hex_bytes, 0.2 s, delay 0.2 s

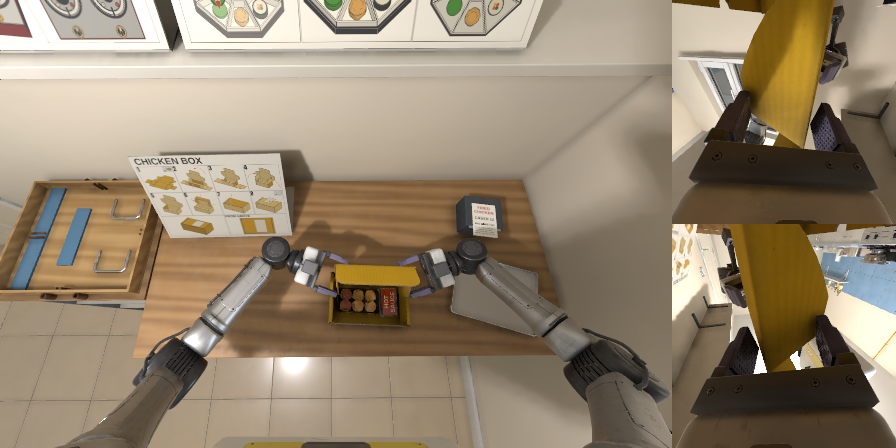R 187 700 120, -95 9 -32, 33 23 -92, 72. L 6 701 124, 94 9 -34, 35 -23 91, 76. Base. Head 0 69. Camera 885, 0 93 36, 100 0 0

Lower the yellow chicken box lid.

7FC87E8237FE86C6D83BE80077F8267FE8559233BE800800800800800
